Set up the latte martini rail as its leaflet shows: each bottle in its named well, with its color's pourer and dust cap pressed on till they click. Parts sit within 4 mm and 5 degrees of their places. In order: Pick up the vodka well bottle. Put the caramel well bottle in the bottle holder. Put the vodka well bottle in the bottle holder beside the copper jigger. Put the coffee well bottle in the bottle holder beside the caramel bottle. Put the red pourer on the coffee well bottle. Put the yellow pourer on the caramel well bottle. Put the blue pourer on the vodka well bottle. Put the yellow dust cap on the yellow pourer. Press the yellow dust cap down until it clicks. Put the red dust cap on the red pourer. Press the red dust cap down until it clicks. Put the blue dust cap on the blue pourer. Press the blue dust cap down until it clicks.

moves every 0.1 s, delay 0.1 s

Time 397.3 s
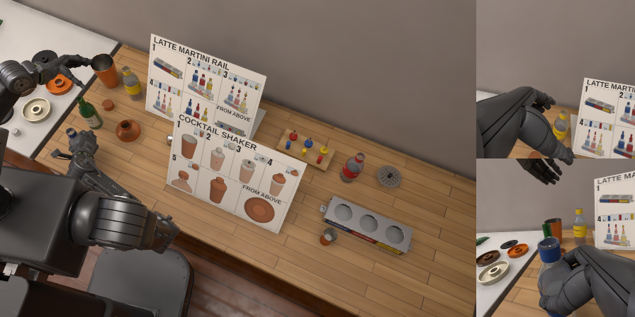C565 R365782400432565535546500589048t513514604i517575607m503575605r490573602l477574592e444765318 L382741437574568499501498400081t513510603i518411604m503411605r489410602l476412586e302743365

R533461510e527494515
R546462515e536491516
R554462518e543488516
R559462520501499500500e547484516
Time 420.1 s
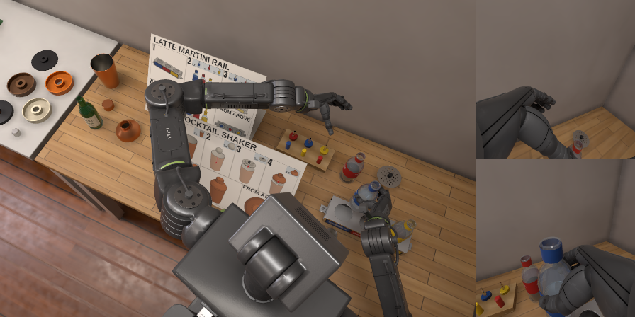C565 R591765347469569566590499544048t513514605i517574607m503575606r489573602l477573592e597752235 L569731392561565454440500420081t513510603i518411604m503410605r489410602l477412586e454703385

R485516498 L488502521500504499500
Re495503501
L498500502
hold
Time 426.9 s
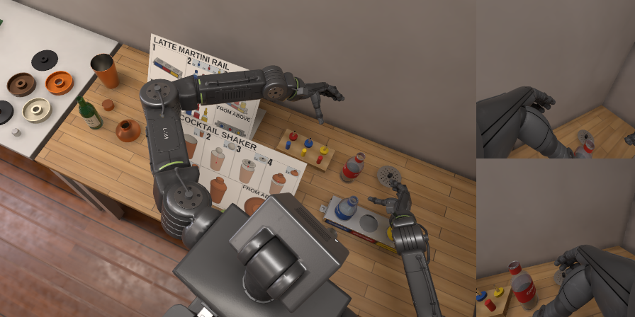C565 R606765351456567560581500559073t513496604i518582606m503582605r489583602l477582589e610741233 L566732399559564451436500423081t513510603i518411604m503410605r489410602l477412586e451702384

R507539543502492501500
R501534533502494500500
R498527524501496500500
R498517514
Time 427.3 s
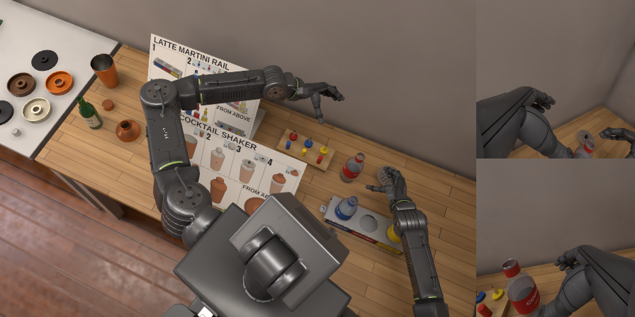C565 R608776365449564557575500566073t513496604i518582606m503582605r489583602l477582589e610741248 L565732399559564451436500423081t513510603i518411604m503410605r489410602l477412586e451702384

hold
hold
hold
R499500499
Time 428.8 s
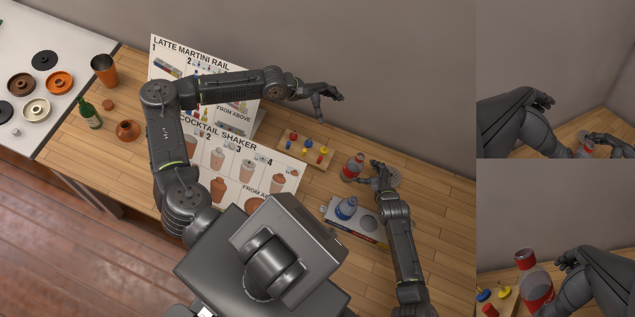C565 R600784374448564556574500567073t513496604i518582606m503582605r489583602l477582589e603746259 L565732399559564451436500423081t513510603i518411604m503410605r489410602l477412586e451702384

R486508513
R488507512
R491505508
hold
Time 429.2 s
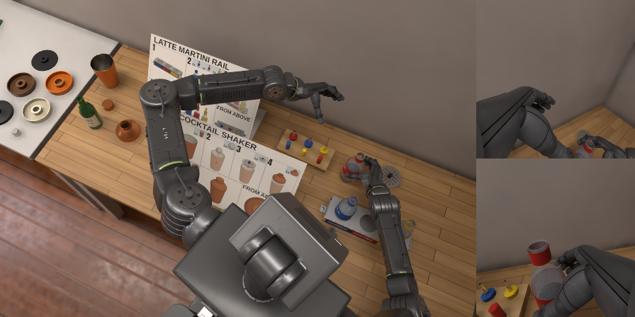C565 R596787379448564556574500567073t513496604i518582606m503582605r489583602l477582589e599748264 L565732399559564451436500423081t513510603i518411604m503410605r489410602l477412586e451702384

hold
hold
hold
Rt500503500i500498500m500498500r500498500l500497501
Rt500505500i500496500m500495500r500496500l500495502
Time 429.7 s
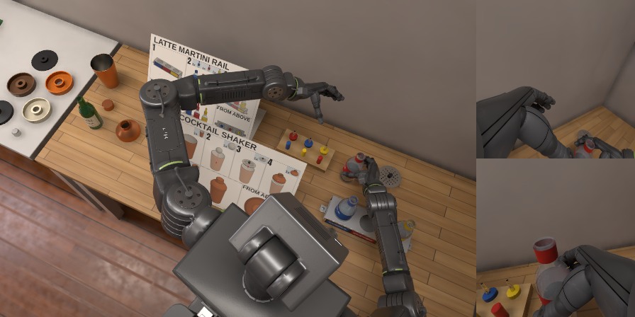C565 R595787380448564556574500567073t513496604i518582606m503582605r489583602l477582589e598748265 L565732399559564451436500423081t513510603i518411604m503410605r489410602l477412586e451702384

Rt500505500i500496500r500496500l500495502
Rt500505500i500496500m500495500r500496500l500495501
Rt500505500i500496500m500495500r500496500l500495500
Rt500505500i500496500m500495500r500496500l500496500
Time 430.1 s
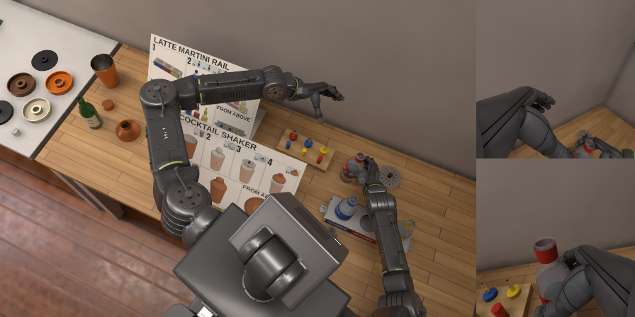C565 R595787380448564556574500567063t513502605i518578606m503577605r489579602l477574592e598748265 L565732399559564451436500423081t513510603i518411604m503410605r489410602l477412586e451702384

Rt500505500i500496500m500495500r500496500l499500499
Rt500504500i500496500m500500499r500495500l499502498
Rt500504500i500496500m500501500r500495500l499503498
Rt500504500i500496500m500501500r500495500
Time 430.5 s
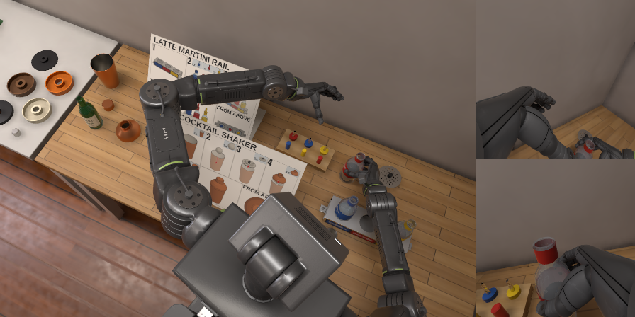C565 R595787380448564556574500567053t513507605i518573606m503573605r489574602l477569593e598748265 L565732399559564451436500423081t513510603i518411604m503410605r489410602l477412586e451702384

Rt499500500i500501500r500495500l500498499
Rt500511499i500495500m500496500r500499500l500499500
Rt502523496i500489499m500493499r500497500
Rt503532492i500483498m500491499r501496499l500501500
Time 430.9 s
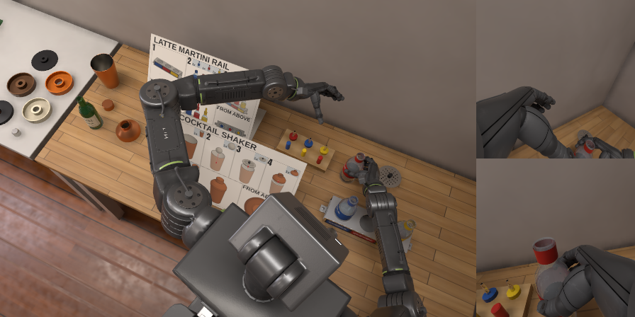C565 R595787380448564556574500567051t512509605i518572606m503574605r489571602l477569592e598748265 L565732399559564451436500423081t513510603i518411604m503410605r489410602l477412586e451702384

Rr501495499
Rt502531492i499482498m500489499r501494499l500498500
hold
Ri499482497m500489498r500494500
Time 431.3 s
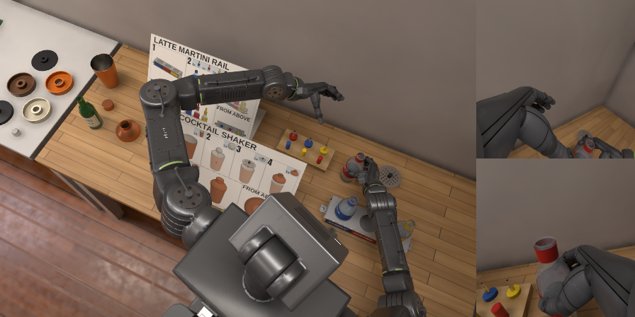C565 R595787380449565556574500567048t513511604i518571605m503573605r490571602l477569592e598748265 L565732399559564451436500423081t513510603i518411604m503410605r489410602l477412586e451702384

hold
hold
R500492498
R500485498
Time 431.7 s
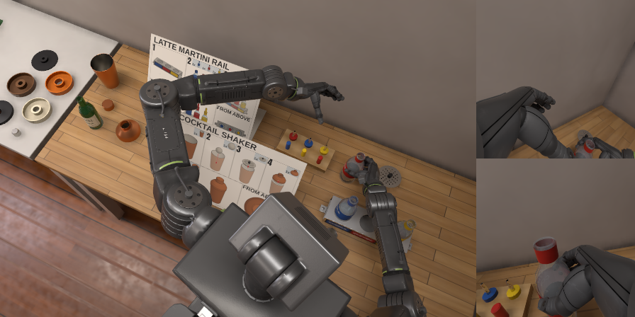C565 R595787380449564556574500567047t513511605i518570605m503572605r489571602l477567592e598748265 L565732399559564451436500423081t513510603i518411604m503410605r489410602l477412586e451702384

R500476499
R500471498e510492499
R500471498
R500475498
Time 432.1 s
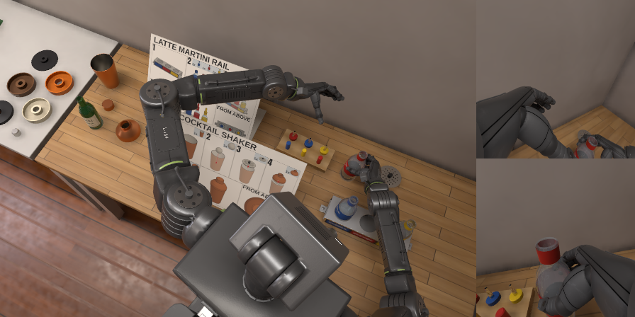C565 R595782380449565556574500567047t513511605i518570605m503572605r489571602l477567592e599747264 L565732399559564451436500423081t513510603i518411604m503410605r489410602l477412586e451702384

R500483498
hold
hold
hold
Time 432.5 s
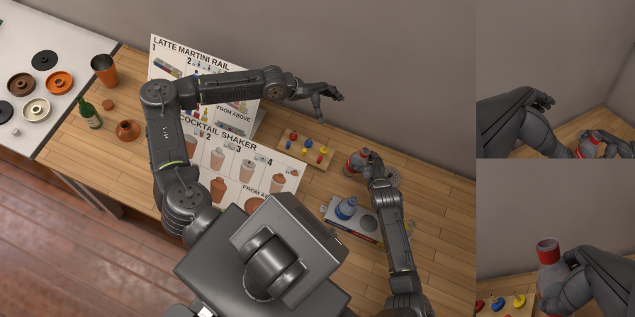C565 R595776380449565556574500567047t513511605i518570605m503572605r489571602l477567592e601746264 L565732399559564451436500423081t513510603i518411604m503410605r489410602l477412586e451702384

Rt501532491m501490499
hold
R500498499
R500494499e501494502 L500495498e502494501
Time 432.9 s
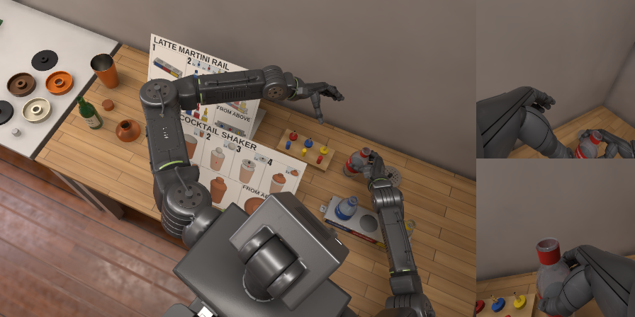C565 R595776380448564556574500567047t512511604i518570605m503572605r489571602l477567592e601746264 L565732399559564451436500423081t513510603i518411604m503410605r489410602l477412586e451702384

R500486499e501486502 L500487498e502487501
R499476498e501478501 L500477498e502478501
R499467498e501472501 L499468498e502473501
R499464498e501470501 L499465498e502470501
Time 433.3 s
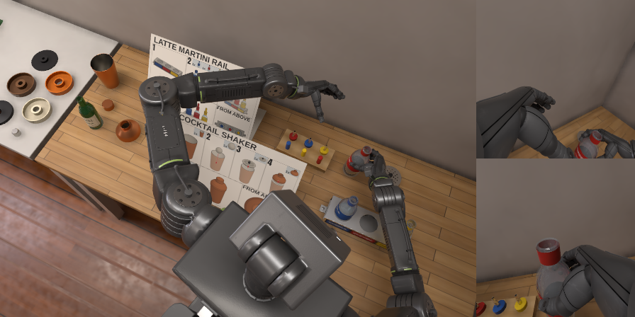C565 R595773380448564556574500567047t512511604i518570605m503573605r489571602l477567592e602743264 L565729399559564451436500423081t513510603i518411604m503410605r489410602l477412586e451699384

R500465498e501469501 L499465498e502470501
R500468498e501469501 L500468498e503471501
R500469498e501469501 L500469498e503471501
R500470498e501470501 L500471498e503472501
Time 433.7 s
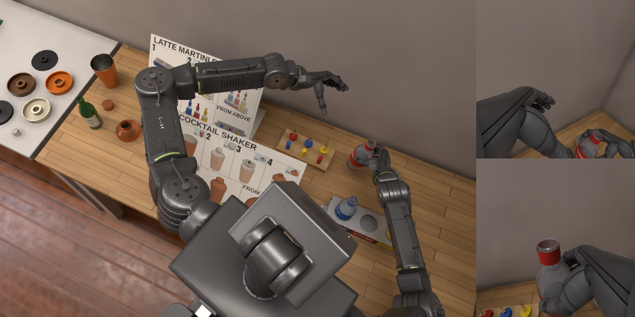C565 R595763380448564557574500567047t512511604i518570605m503573605r489571602l477567592e602734264 L565718399559564451436500423081t513510603i518411604m503410605r489410602l477412586e451689384

R500474498e500471502 L500475498e503474500
R499482498e499478502 L500483498e503480500
Re498486502
R499496499
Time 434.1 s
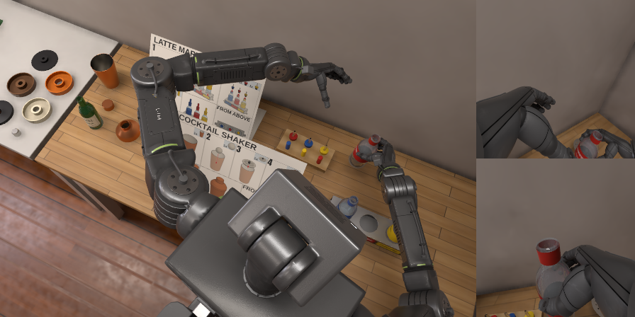C565 R595755380448564556574500567047t512511604i518570605m503573605r489571602l477567592e602725263 L565710399559564451436500423081t513510603i518411604m503410605r489410602l477412586e451681384

hold
Rt504532491i499483498
hold
hold
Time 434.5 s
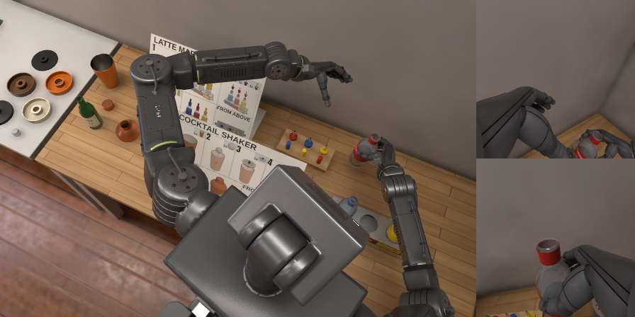C565 R595754380448564556574500567047t512511604i518570605m503573605r489571602l477567592e601724264 L565710399559564451436500423081t513510603i518411604m503410605r489410602l477412586e451679384

R501501490500505500500
R503504482500510500500
R505507473499516500500
R506509468499520500500
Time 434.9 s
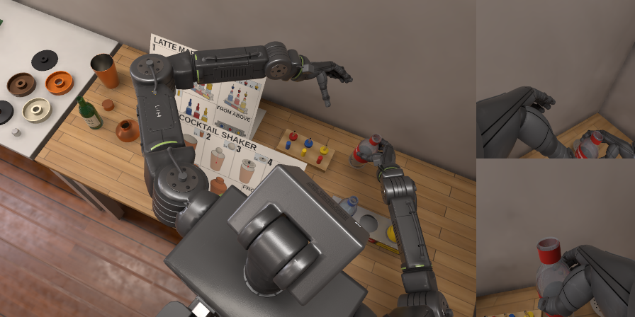C565 R595755379450564558576500565047t513511604i517571605m503573605r489571602l477567592e600725262 L565710399559564451436500423081t513510603i518411604m503410605r489410602l477412586e451679384

R506510465499523500500
R506511464499524499500t501531491m501489498
R506511464499525499500 L499499498
R507511464499525499500
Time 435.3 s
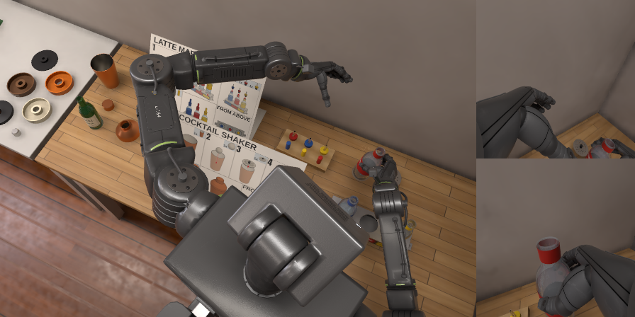C565 R598758369464565567589501546047t513511604i517571605m503573605r489571602l477567592e590734253 L565710399559564451436500423081t513510603i518411604m503410605r489410602l477412586e451679384

R507512464499525500500e461518481
R507512464499525500500e463515483
R506512464499525500500 L500499498
R506511464499525500500
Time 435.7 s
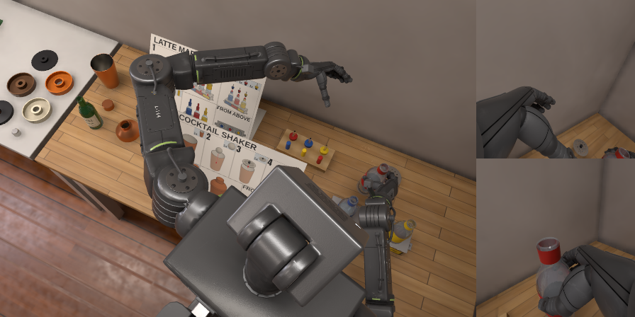C565 R601762359483566573598501522047t513511604i517570605m503573605r489571602l477567592e578740246 L565710399559564451436500423081t513510603i518411604m503410605r489410602l477412586e451679384

R506512464499525500500e470507489
R506512464499525500500e480504490
R506512465499525500500e489502490
R506511466499524500500e493501492
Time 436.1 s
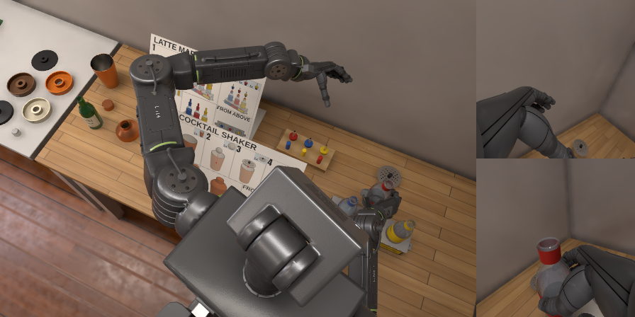C565 R604766348503567574600501495047t513511604i517570605m503573605r489571602l477567592e569742241 L565710399559564451436500423081t513510603i518411604m503410605r489410602l477412586e451679384

R506510469499522500500e492501495
R505508474499518500500
R503505482499512500500
hold
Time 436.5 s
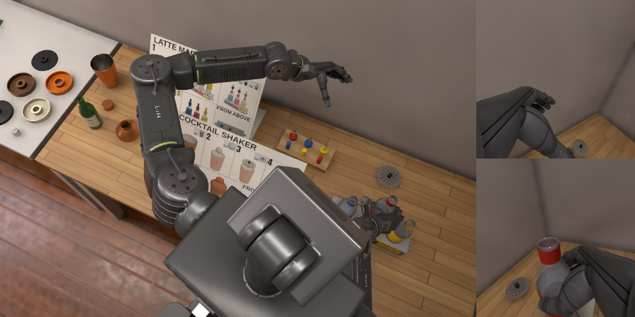C565 R607769338520568571596501472047t512511604i517570605m503573605r489571602l477567592e566743239 L565710399559564451436500423081t513510603i518411604m503410605r489410602l477412586e451679384

hold
hold
hold
R496503499500501499500
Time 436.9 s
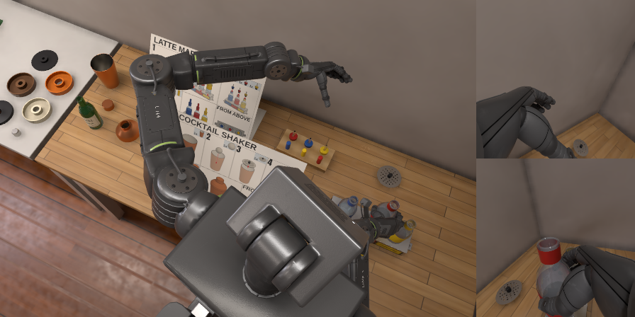C565 R607770336524568569594501467047t512511604i517570605m503573605r489571602l477567592e565743239 L565710399559564451436500423081t513510603i518411604m503410605r489410602l477412586e451679384

R492508499
R490512498499501499500
R492513498
R495513498
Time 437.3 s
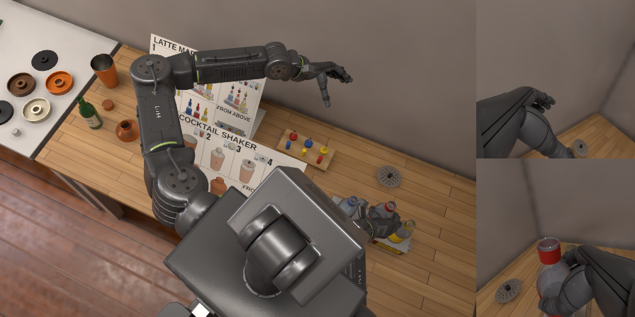C565 R605773336525568569594500466047t512511604i517570605m503573605r489571602l477567592e563743239 L565710399559564451436500423081t513510603i518411604m503410605r489410602l477412586e451679384

R498513498
R499513498
R500512498
hold
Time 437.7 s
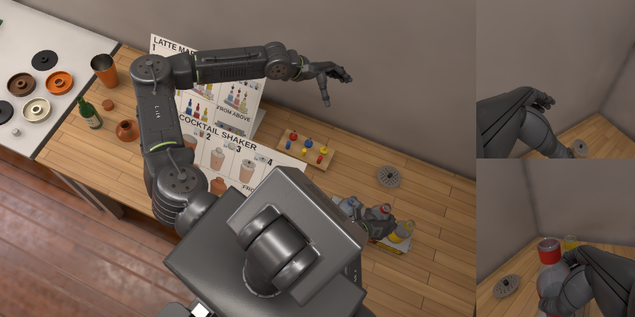C565 R604777336525569568594500465047t512511604i517570605m503573605r489571602l477567592e562743239 L565710399559564451436500423081t513510603i518411604m503410605r489410602l477412586e451679384

hold
hold
hold
R500506499
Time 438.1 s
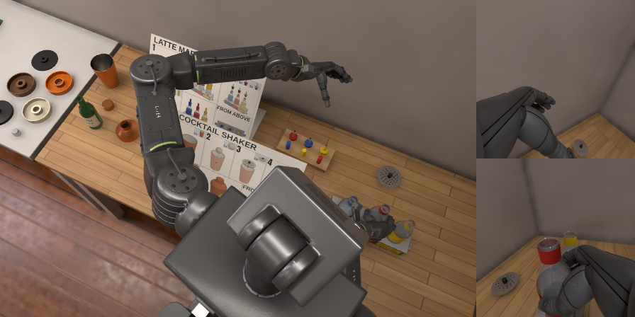C565 R604779336525569568594500465047t512511604i517570605m503573605r489571602l477567592e562743239 L565710399559564451436500423081t513510603i518411604m503410605r489410602l477412586e451679384

R500512499
R499516499
R499516498
R499513498e503500503
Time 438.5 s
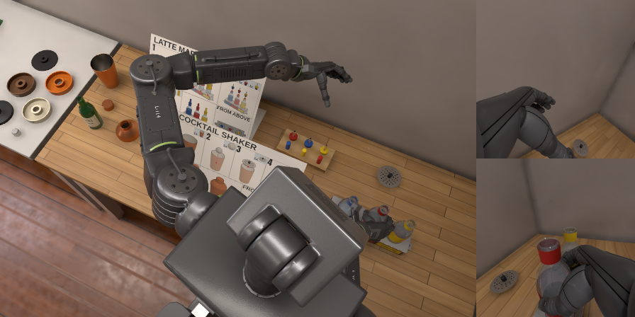C565 R604782336525569568594500465047t512511604i517570605m503573605r489571602l477567592e561743240 L565710399559564451436500423081t513510603i518411604m503410605r489410602l477412586e451679384

R499510498t501531491r502494499
R500506498
R500503498t500524495i500487499m500492499r501496500
Rt500509499i500496500m500497500r500498500
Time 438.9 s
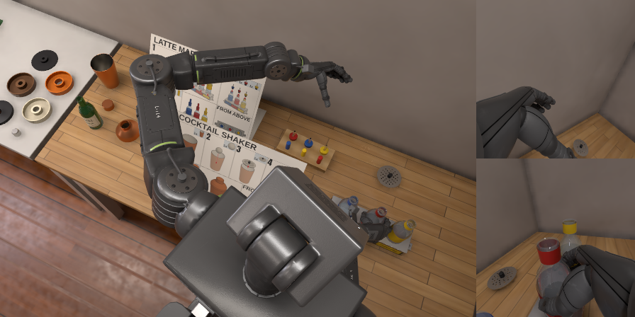C565 R604786336525569568594500465047t512511604i517570605m503573605r490571602l477567592e562743241 L565710399559564451436500423081t513510603i518411604m503410605r489410602l477412586e451679384

Rt500499500i500501500m500501500r499500500l500501500
Rt500499500i500501500m500501500r499501500l500502500
Rt500499500i500502500m500502500r500502500l500503500
Rt500498500i499502500m500502500r500503500l500503500
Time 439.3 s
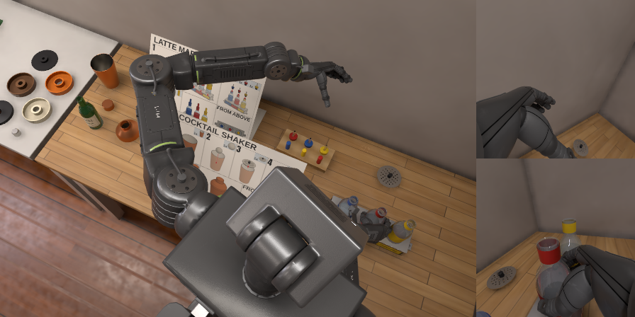C565 R604786336525569568594500465051t513509604i518572605m503574605r489572602l477568592e562743241 L565710399559564451436501423081t513510603i518411604m503410605r489410602l477412586e451679384

R500500499t500494500i499506500m500506500r500506500l500506500
Rt500488500i500510500m500510500r500510500l500508499
Rt500490500i500507500m500507500r501507500l500507498
Rt500495500i500502500m500502500r501503500l500506498
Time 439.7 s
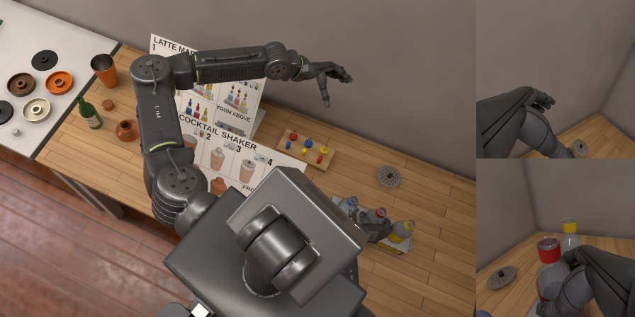C565 R604787336525569568594500466063t513503605i517578606m503580606r489578602l477575592e562743241 L565710399559564451436500423081t513510603i518411604m503410605r489410602l477412586e451679384

Rm500498500
Ri500499500m500497500r500499500
hold
hold
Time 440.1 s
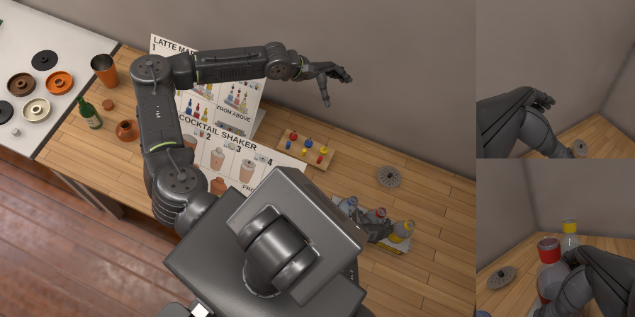C565 R604787336525569568594500466070t512498604i517580606m503581606r490581602l477580590e562743241 L565710399559564451436500423081t513510603i518411604m503410605r489410602l477412586e451679384

R497496492
R494492484
R490487473
R487482465
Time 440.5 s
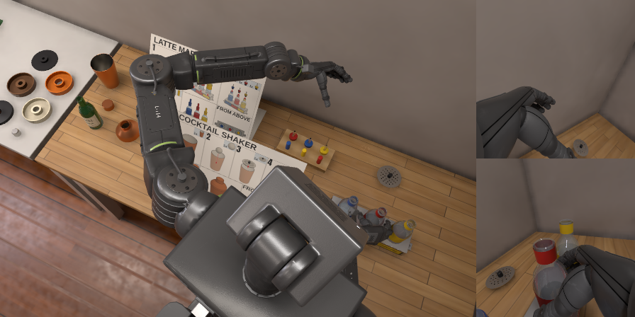C565 R603785334525569568594500465069t512498604i517580606m503580606r489581602l477581590e561743239 L565710399559564451436500423081t513510603i518411604m503410605r489410602l477412586e451679384

R488475462501499500500
R491467463501498500500e501492459
R499455472501496500500
R508445483501494500500e507493475
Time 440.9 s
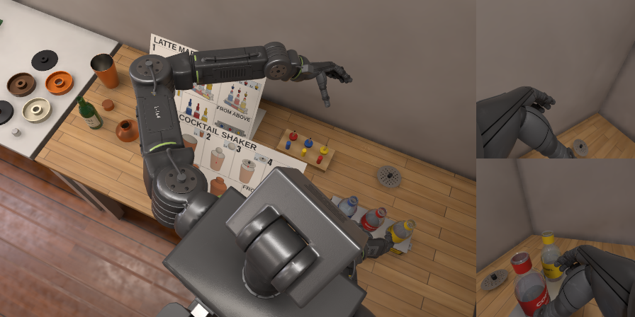C565 R600778322524569568594500467069t512498605i517580606m503580606r489581602l477581590e560742227 L565710399559564451436501423081t513510603i518411604m503410605r489410602l477412586e451679384

R517441498501489500500e516494488
R522444513502484500500e528495499
R525456528502480499500e542495509
R525468540503477499500e550493518
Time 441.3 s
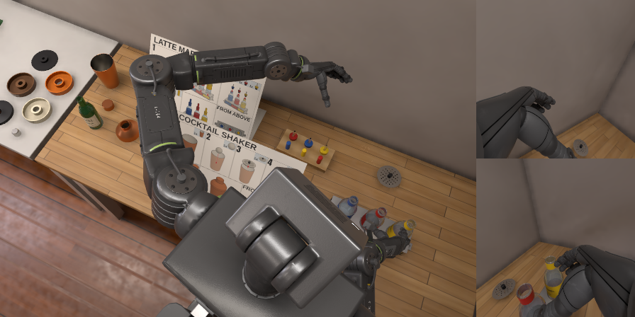C565 R604760322515568571598501478069t512498605i517580606m503580606r489581602l477581590e564740221 L565710399559564451436501423081t513510603i518411604m503410605r489410602l477412586e451679384

R526479547503476500500e553491524
R526487549503476500500e553488527
R528496548503476500500
R529504544503476500500
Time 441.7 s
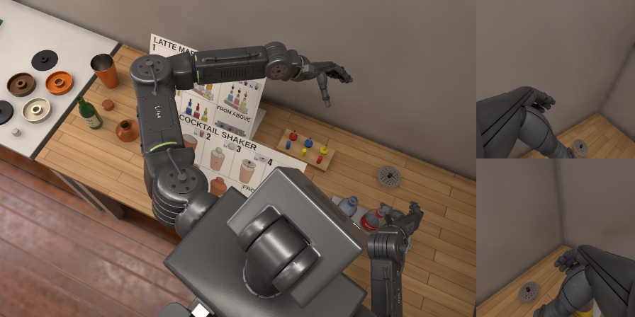C565 R611754337497566575600501503069t512498605i517580606m503580606r489581602l477581590e580738228 L565710399559564451436500423081t513510603i518411604m503410605r489410602l477412586e451679384

R531515536502477500500
R531524526502480500500
R528527515502485500500
R522524507502489500500
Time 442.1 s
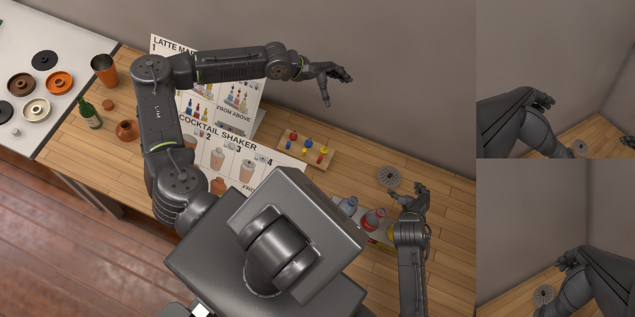C565 R620759349479565573596500527069t513498605i517580606m503580606r489581602l477581590e593732235 L565710399559564451436500423081t513510603i518411604m503410605r489410602l477412586e451679384

R513516502
hold
hold
hold
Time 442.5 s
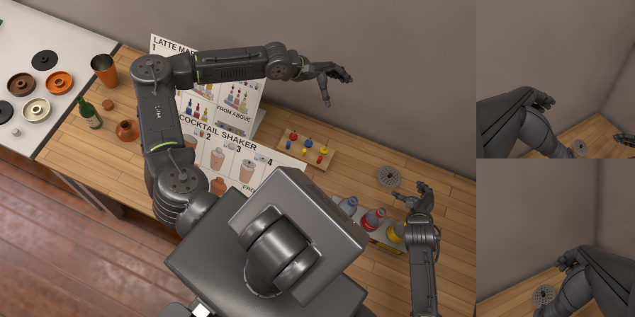C565 R624764351474564572594500534069t513498605i517580606m503580606r489581602l477581590e598729237 L565710399559564451436500423081t513510603i518411604m503410605r489410602l477412586e451679384

R500500499
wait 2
B501501507
B503503521
B505505537
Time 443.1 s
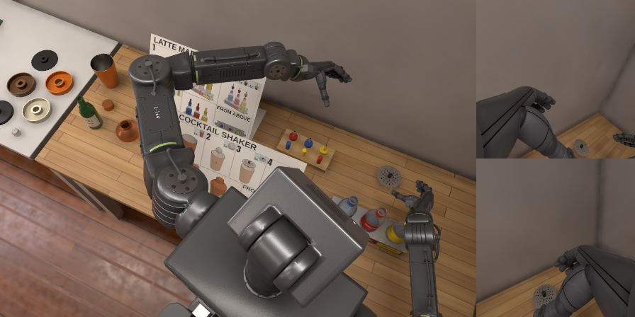C565 R623764352473564572594500535069t513498605i517580606m503580606r489581602l477581590e598729238 L564710400560564452437500422081t513510603i518411604m503410605r489410602l477412586e451679384

B507506550
B508508561
B509509570
B510510576
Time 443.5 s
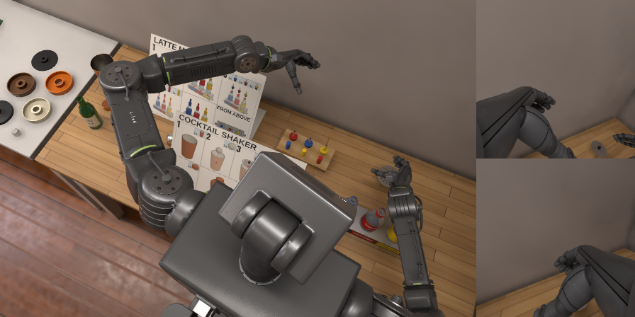C565 R608764374462564567587500549069t513498605i517580606m503580606r489581602l477581590e601729254 L543710412566564461450500414081t513510603i518411604m503410605r489410602l477412586e435679380

B510510578
B510511576
B510510571
B509508563
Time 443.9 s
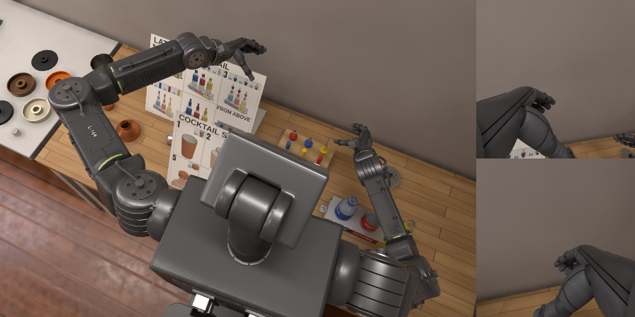C565 R581764400449564557575500567069t513498605i517580606m503580606r489581602l477581590e600729281 L508710423573564477469500405081t513510603i518411604m503410605r489410602l477412586e411679368

B507507551
B505505538
B503503523
hold
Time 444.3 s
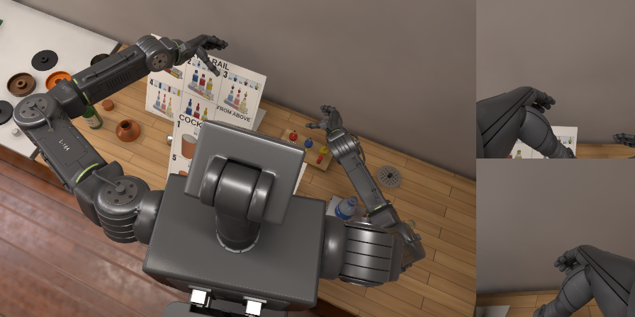C565 R561764413442564550565500576069t513498605i517580606m503580606r489581602l477581590e595729300 L486710426576564487483500402081t513510603i518411604m503410605r489410602l477412586e395679357

hold
hold
hold
hold
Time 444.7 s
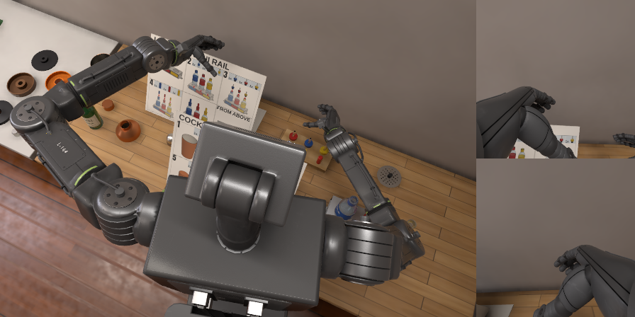C565 R560764413441564549564500577069t513498605i517580606m503580606r489581602l477581590e595729302 L486710426576564487483501401081t513510603i518411604m503410605r489410602l477412586e394679356

hold
hold
hold
hold
Ri500501500m500497499
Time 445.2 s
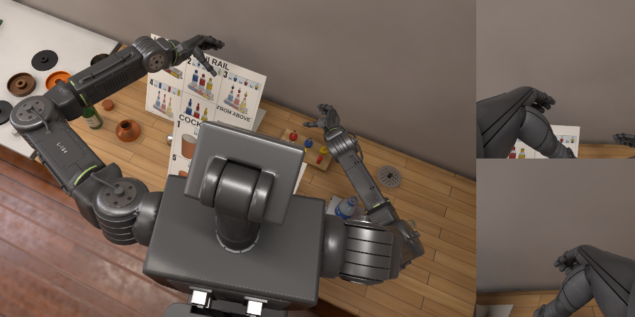C565 R560764414441564549564500577069t513498605i517580606m503580606r489581602l477581590e595729302 L485710426576564487483500401081t513510603i518411604m503410605r489410602l477412586e394679356

Rt500497500i499504500m500481495r500489499l500497501
Rt500494499i497506499m501466481r501467489l502477502
Rt500492499i496507498m502462464r502456469l506456488
Rm501475467r502466457l505457467
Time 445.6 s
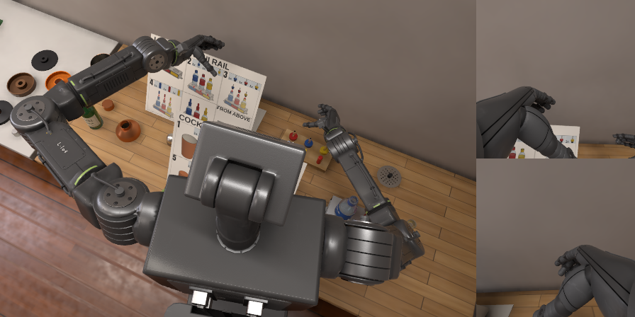C565 R560764414441564549564500577064t512496604i516584605m504561600r490567601l477574592e595729302 L485710426576564487483500401081t513510603i518411604m503410605r489410602l477412586e394679356

Ri498503499m501490476r501486467l501476462
Rr501497482
Rl501502490
Rm500500498r500499497l501500495
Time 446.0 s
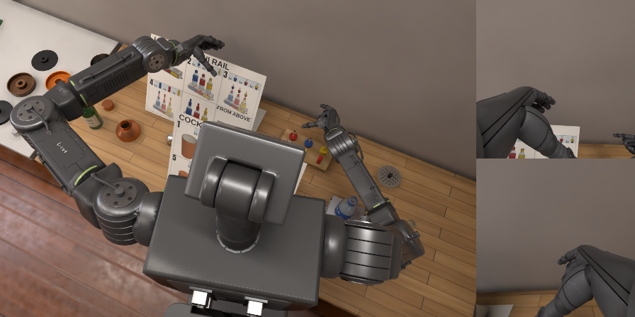C565 R560764414441564549564500577060t512490603i513589604m505537564r491534559l482532556e595729302 L485710426576564487483500401081t513510603i518411604m503410605r489410602l477412586e394679356

Rr500500498l501500498
Rl501500498
R500501499500499500500t500503501i500492502
R500509500499495498500t500508501i500487501l500500499
R501519500498490496500t500511501i500485501
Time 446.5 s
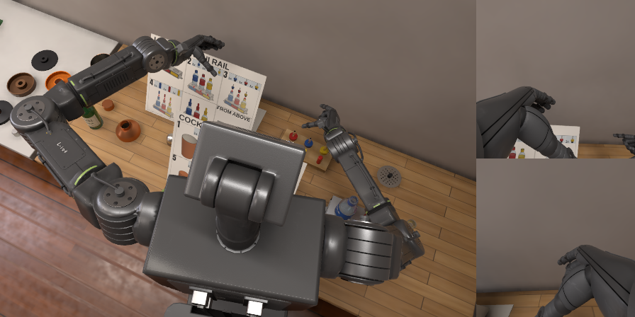C565 R560764414441564549564500577059t512490603i513588604m505537562r492534555l483533551e595729302 L485710426576564487483500401081t513510603i518411604m503410605r489410602l477412586e394679356

R501531501497485493500t500512500i500488500
R501539502496481491500t500511500i500490500
R502544502495478490500t500511500i500495500
R502545502495478490500t500506500i500496500
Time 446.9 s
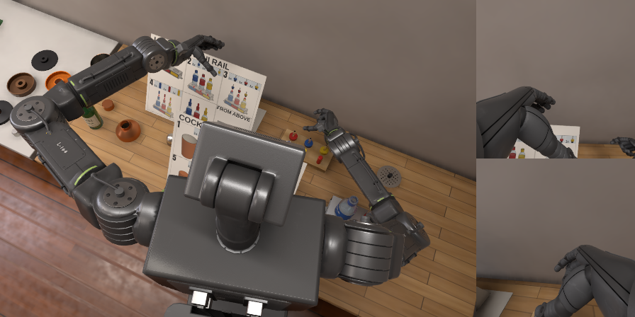C565 R560773414439569540553499585037t513504604i513570605m505537562r492534555l482533551e598726307 L485710426576564487483501401081t513510603i518411604m503410605r489410602l477412586e394679356

R504543501495479490500t500504500
R504540501495481490500t500503500
R506535501496483490500t500503500i500495500l500500499
R508529502496485491500t501511499i501487498m500500498r500500498l500500498
